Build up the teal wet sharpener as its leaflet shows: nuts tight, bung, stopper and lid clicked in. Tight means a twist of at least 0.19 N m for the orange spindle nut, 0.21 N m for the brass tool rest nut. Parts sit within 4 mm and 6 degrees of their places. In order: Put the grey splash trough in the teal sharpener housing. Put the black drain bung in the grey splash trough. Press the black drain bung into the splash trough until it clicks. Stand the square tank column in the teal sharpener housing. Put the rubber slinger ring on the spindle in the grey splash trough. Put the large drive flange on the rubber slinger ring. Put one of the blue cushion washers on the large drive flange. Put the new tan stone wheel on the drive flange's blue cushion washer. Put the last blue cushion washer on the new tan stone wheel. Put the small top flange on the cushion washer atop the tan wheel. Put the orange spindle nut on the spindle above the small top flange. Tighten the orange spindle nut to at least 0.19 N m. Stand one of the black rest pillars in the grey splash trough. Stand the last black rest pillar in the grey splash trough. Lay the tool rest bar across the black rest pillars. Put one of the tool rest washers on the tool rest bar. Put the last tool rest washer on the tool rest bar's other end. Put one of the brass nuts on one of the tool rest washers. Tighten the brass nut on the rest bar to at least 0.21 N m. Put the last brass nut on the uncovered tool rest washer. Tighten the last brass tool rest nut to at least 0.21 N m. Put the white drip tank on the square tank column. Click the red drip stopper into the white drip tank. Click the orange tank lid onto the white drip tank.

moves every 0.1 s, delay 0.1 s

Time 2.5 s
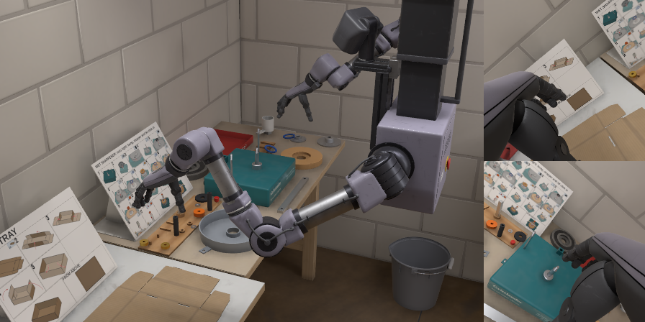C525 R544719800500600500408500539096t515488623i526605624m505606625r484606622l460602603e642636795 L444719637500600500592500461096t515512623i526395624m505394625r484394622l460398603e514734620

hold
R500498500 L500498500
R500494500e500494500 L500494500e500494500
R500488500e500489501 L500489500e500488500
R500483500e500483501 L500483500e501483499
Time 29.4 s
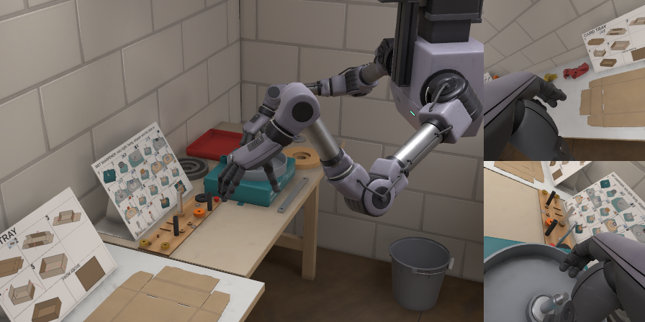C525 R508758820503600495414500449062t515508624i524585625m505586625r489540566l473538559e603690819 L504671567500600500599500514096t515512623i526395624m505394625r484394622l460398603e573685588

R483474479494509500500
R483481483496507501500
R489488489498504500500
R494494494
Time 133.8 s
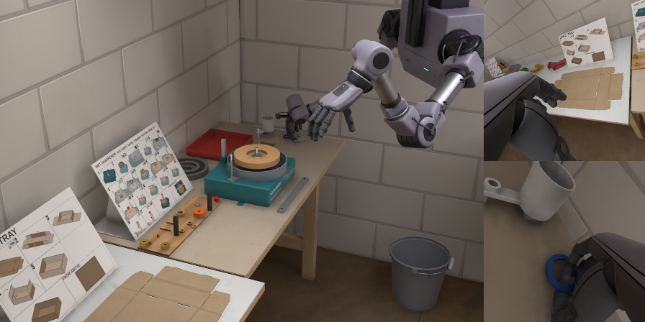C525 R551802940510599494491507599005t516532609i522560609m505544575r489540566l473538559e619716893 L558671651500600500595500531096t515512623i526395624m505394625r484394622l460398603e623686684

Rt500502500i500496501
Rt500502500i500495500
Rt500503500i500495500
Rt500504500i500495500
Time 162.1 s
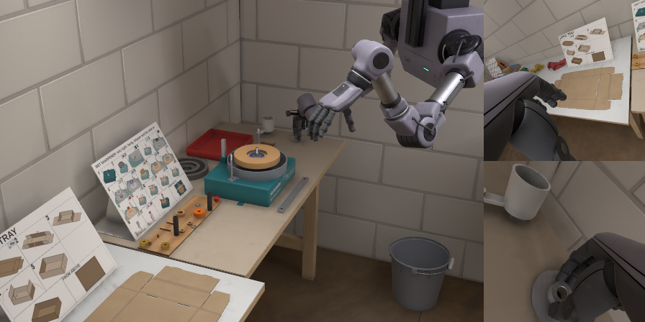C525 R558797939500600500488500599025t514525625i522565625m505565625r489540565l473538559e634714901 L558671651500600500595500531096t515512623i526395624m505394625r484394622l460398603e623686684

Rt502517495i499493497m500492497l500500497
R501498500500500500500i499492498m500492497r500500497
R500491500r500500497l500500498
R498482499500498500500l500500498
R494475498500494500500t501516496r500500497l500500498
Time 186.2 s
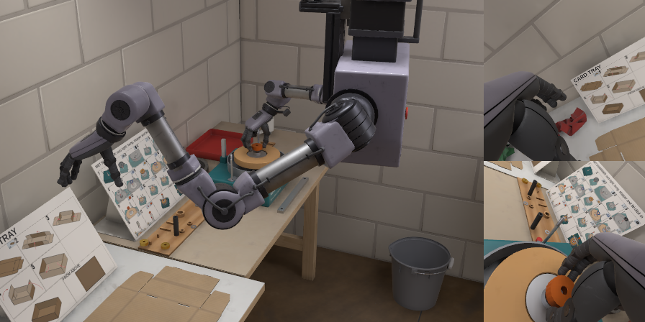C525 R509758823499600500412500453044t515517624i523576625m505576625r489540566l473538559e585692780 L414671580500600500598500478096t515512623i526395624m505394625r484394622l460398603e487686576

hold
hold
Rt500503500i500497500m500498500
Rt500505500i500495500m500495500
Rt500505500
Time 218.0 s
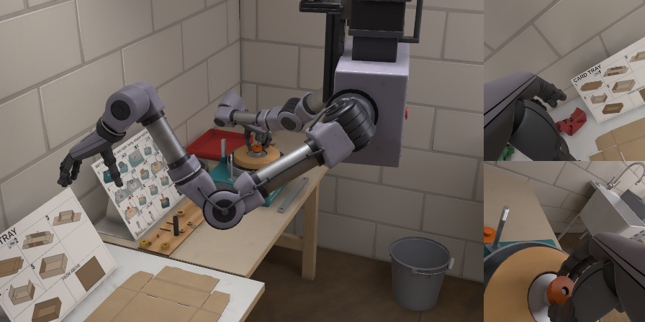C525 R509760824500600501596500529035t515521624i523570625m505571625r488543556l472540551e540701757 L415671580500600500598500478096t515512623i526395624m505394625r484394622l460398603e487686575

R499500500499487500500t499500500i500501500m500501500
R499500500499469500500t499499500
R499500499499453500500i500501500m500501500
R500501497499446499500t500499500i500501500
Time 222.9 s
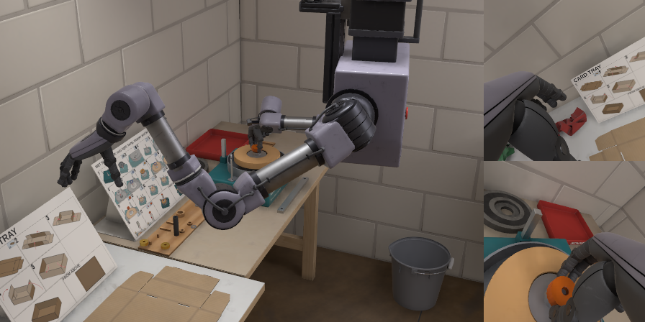C525 R509760824499600499485501599035t511520624i523571625m505571625r488543556l472540551e587713762 L415671580500600500598500478096t515512623i526395624m505394625r484394622l460398603e487686576

R499499501500555499500t507518496i499494499m500494498
R500500501500556498500t507520496i499494499m500492498
R500500501500555498500
R499499500500540498500t509519496
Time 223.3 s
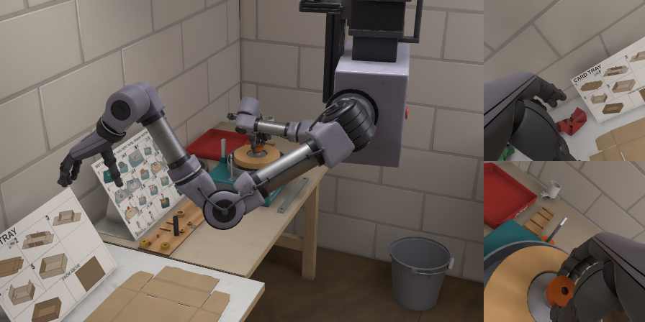C525 R509760824498600500560501580035t510521624i523570625m505571625r488543556l472540551e561714755 L415671580500600500598500478096t515512623i526395624m505394625r484394622l460398603e487686575

R499499500500519498500t510518497m500493498
Rt506514497i499495499
Rt506513497i500496499m500492497
Rt505511498m500493498
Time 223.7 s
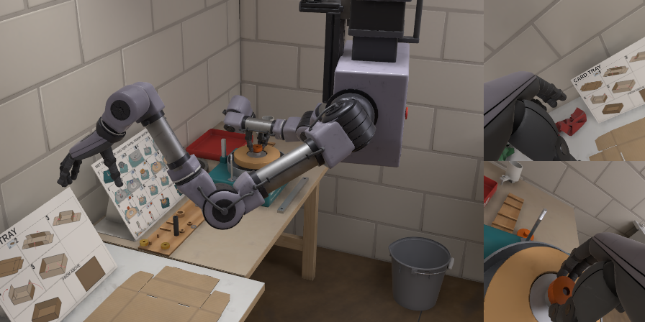C525 R509760824500600500572500570035t514522624i523570625m505573626r488543556l472540551e555712755 L415671580500600500598500478096t515512623i526395624m505394625r484394622l460398603e487686575

Rt502505499i500498499m500497499
R500500500t499500500i500500501m500500501
Ri500501500m500501500
R500500499500500500500t500499500m500501500
R501500499500490500500i500501500m500501500
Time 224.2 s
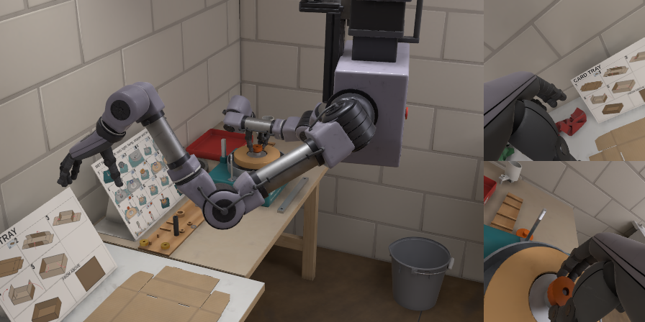C525 R509760824500600500572500570038t513520624i523571625m505574626r488543556l472540551e555712755 L415671580500600500598500478096t515512623i526395624m505394625r484394622l460398603e487685575

R500500499500476500500t501499500i500502500m500502500
R500500499500477500500t500496500i500505500m500505500r500499502l500499501
Rt501496500m500503499r500499505l500499504
Rt501497500r500499506
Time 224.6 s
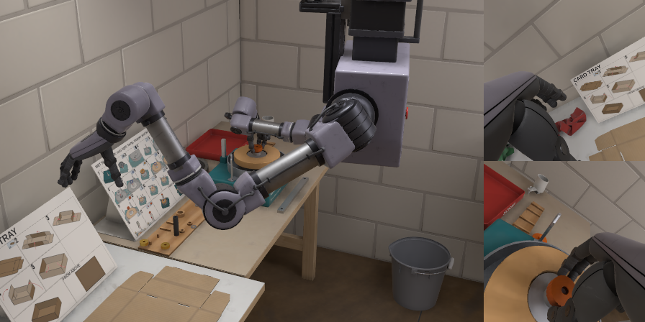C525 R509760824500600500552500585045t514517624i523576625m505578626r488542558l473539552e563715755 L415671580500600500598500478096t515512623i526395624m505394625r484394622l460398603e487685575

Rt501499500r500499505l500499505
R501500500500500500500t501502500i500499500m500499500r500499506l500499506
Rt500506500i500496500m500496500
R501500501i500495500m500495500
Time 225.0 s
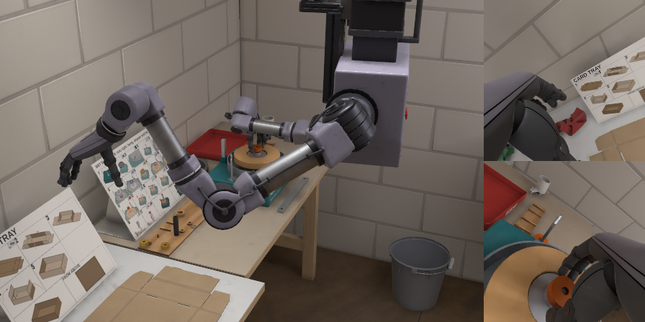C525 R509760824500600500552500586043t515518624i523575625m505577625r489540565l473538559e564715755 L415671580500600500598500478096t515512623i526395624m505394625r484394622l460398603e487686575

Rt500505500i500495500m500495500
Rt500499500i500496500m500495500
Ri500495500m500495500
Rt500503500i500499500m500499500
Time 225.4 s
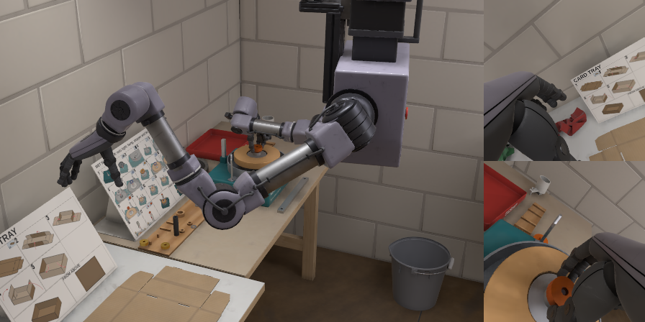C525 R509760824500600500552500585038t515518625i523570625m505571626r489540566l473538560e564715755 L415671580500600500598500478096t515512623i526395624m505394625r484394622l460398603e487686575

R500500500500507500500t501517497i500495499m500495498r500500499l500500498
R501500500500517500500t502529492i499490497m500490496r500500497
R501500500500523500500t503533489i499486496m500486495l500500497
R501500500500525500500t505531490r500500497
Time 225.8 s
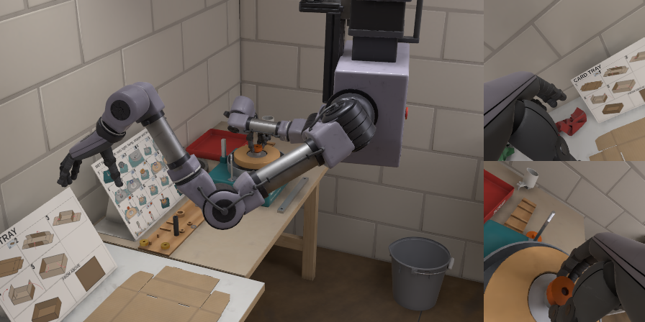C525 R509760824499600500568500574033t511522624i522569625m505572625r489540563l473538558e557713755 L414671580500600500598500478096t515512623i526395624m505394625r484394622l460398603e487686575

R502500500500526499500t508532490i499485496m500483494r500500497l500500498
R503500499500526499500i499486496l500500498
R503500499500526500500t512532490r500500497l500500498
R503500498499526500500
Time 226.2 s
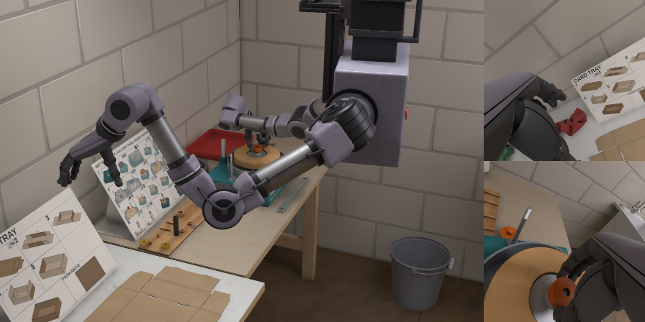C525 R509760825499600501591501541033t507522624i522568625m505571625r489541560l473538555e546706756 L414671580500600500598500478096t515512623i526395624m505394625r484394622l460398603e487686576

R502500498499519499500t516533490r500501497l500501498
R502500497499510499500
Rt517533489r500501498l500501498
hold
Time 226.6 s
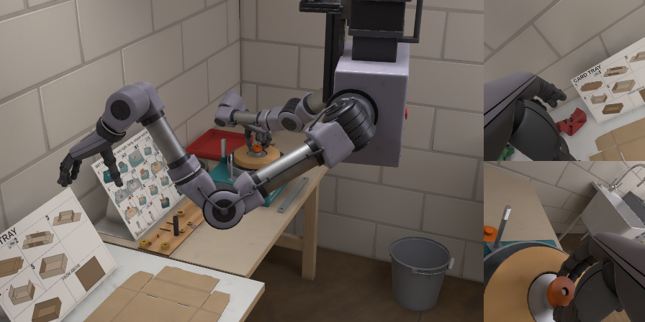C525 R509760824500600500595500531033t508522624i522569625m505571625r488542557l472539552e541701757 L415671580500600500598500478096t515512623i526395624m505394625r484394622l460398603e487686575

Rt514530491i499487497m500486495r500501499l500501498
Rt508514498i499494499m500493498l500500499
Rt499500500i500499500m500500501r500500501l500500501
Rt500499500i500501500m500501500r500499501
hold
Rt501500500i500501500m500501500
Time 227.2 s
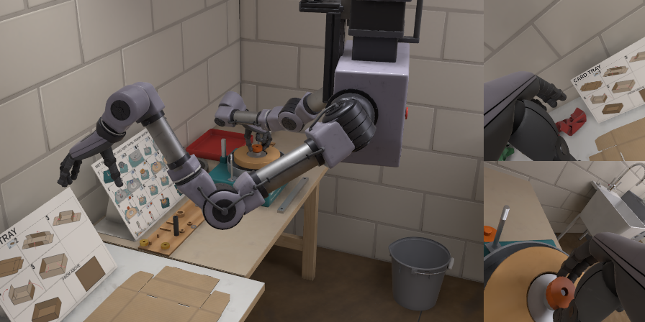C525 R510760824500600500596500529037t506519624i523571625m505572626r488542557l472539553e541701757 L415671580500600500598500478096t515512623i526395624m505394625r484394622l460398603e487686575

Rt501499500i500502500m500502500
Rt502494500i501506500m500506500r500500501l500499501
Rt506494500i501508500m500506500r500499504l500499504
Rt507497500i500505500m500504500r500499506l500499504
Rt505500500i500501500m500500499r500499506l500499504
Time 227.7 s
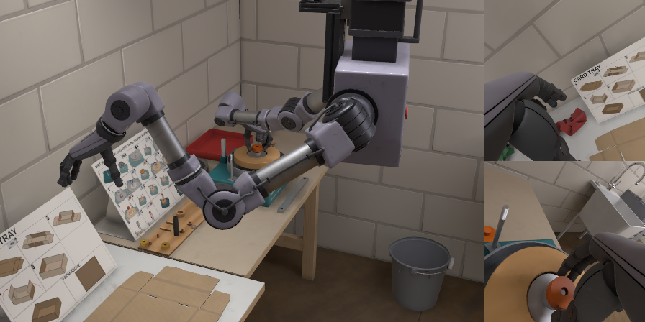C525 R510760824500600500596500529048t510514624i523577625m505578626r489541560l473538555e540701757 L415671580500600500598500478096t515512623i526395624m505394625r484394622l460398603e487686575

R500498500500498500500t503502500r500500504l500499503
R500496500500495500500m500499500r500500503
R500495501500494500500
R500494501500493500500
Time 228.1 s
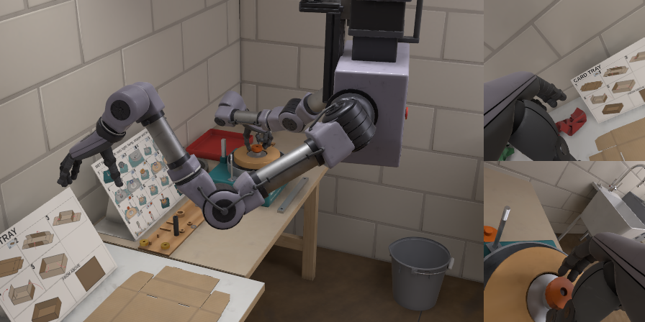C525 R510759824500600500594500533047t515516624i523577625m505577625r489540565l473537559e543702757 L415671580500600500598500478096t515512623i526395624m505394625r484394622l460398603e487686575

R500493500500493500500
R500493499500493500500
R500494499500493500500
R500494500500492500500
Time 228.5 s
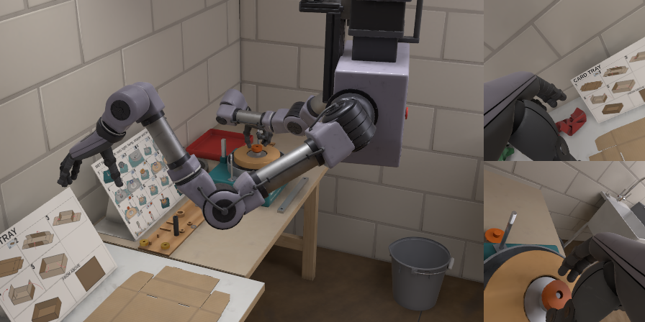C525 R509755824500600500590500544046t515516624i523577625m505577625r489540566l473537559e547705757 L415671580500600500598500478096t515512623i526395624m505394625r484394622l460398603e487685575

R498491499500491500500
R496485498500490500500
R490482494500487499500
R484483488500484499500
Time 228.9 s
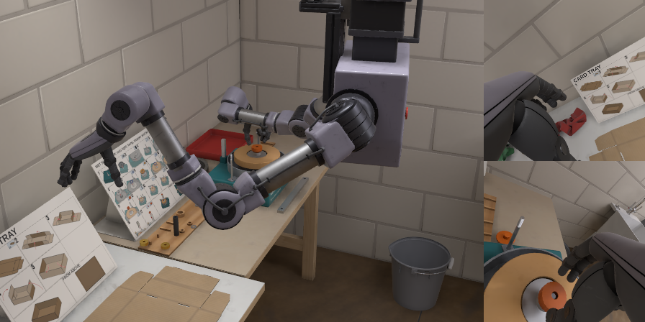C525 R508751823500600500583500555046t515516624i523577625m505577625r489540566l473537559e550708756 L415671580500600500598500478096t515512623i526395624m505394625r484394622l460398603e487685575

R477486481500482500500
R472488477500481500500
R469491475501481500500
R468494473500481501500
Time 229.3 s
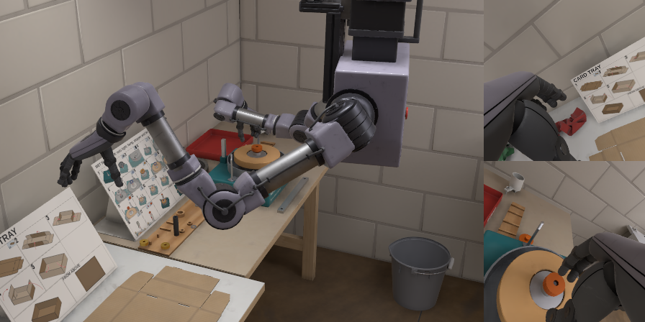C525 R498745815501600501566499575046t515516624i523577625m505577625r489540566l473537559e548711750 L415671580500600500598500478096t515512623i526395624m505394625r484394622l460398603e487686575

R468498470500481501500
R469502470500481500500
R468507467500481500500
R470511468500482501500
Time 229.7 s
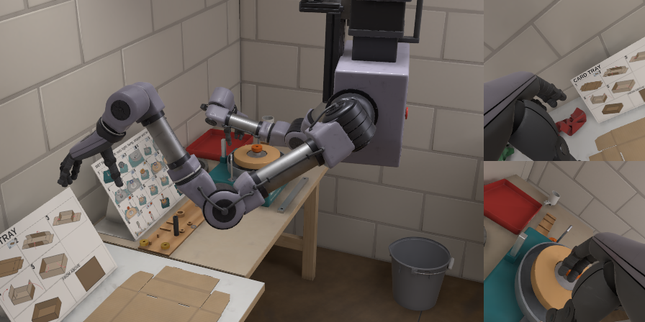C525 R483745801501600501539499592046t515516624i523577625m505577625r489540566l473537559e544715739 L415671580500600500598500478096t515512623i526395624m505394625r484394622l460398603e487686575

R471519467500481501500
R474527466500481500500
R478533466500482500500
R481538467499483500500
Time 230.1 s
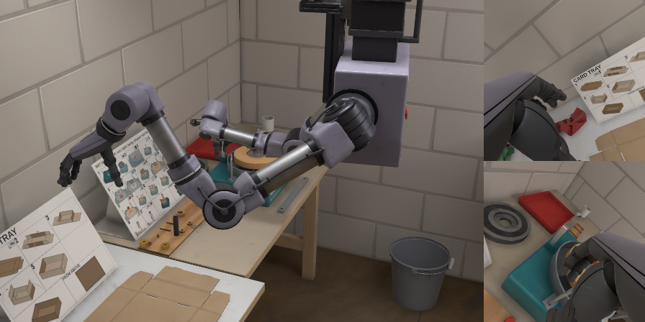C525 R473753788500600501515499599046t515516624i523577625m505577625r489540566l473537559e542719727 L415671580500600500598500478096t515512623i526395624m505394625r484394622l460398603e487686576

R484539470499485501500
R486538473499486501500
R490531479500489501500
R494522486500493500500
